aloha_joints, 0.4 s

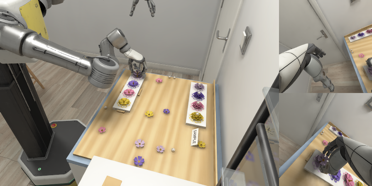R joints 65 26 -81 108 32 -101 113, 604 11 68, 1 -1 -100, 94 -34 1, 42, tips 14 21 134, 26 79 136, 6 79 136, -11 43 69. L joints 74 62 -53 123 63 -91 73, 643 191 336, 0 0 -100, -100 0 0, 104, tips 9 10 133, 25 -112 135, 6 -113 135, -11 -113 131. Torso joints 739. Base. Camera 524 -952 702, 8 77 -64, 100 -9 1
[1.295, 1.086, -0.929, 2.142, 1.095, -1.582, 1.273, 1.00, 0.009, 0.010, 0.133, 0.025, -0.112, 0.135, 0.006, -0.113, 0.135, -0.011, -0.113, 0.131, 1.142, 0.447, -1.415, 1.891, 0.559, -1.760, 1.980, 0.41, 0.014, 0.021, 0.134, 0.026, 0.079, 0.136, 0.006, 0.079, 0.136, -0.011, 0.043, 0.069, 0.739, 0.000, 0.000, 0.000]

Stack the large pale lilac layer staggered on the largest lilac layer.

[1.295, 1.086, -0.929, 2.142, 1.095, -1.582, 1.273, 1.00, 0.009, 0.010, 0.133, 0.025, -0.112, 0.135, 0.006, -0.113, 0.135, -0.011, -0.113, 0.131, 1.124, 0.440, -1.430, 1.872, 0.536, -1.741, 1.982, 0.40, 0.014, 0.021, 0.134, 0.026, 0.079, 0.135, 0.006, 0.079, 0.135, -0.011, 0.043, 0.070, 0.739, 0.000, 0.000, 0.000]
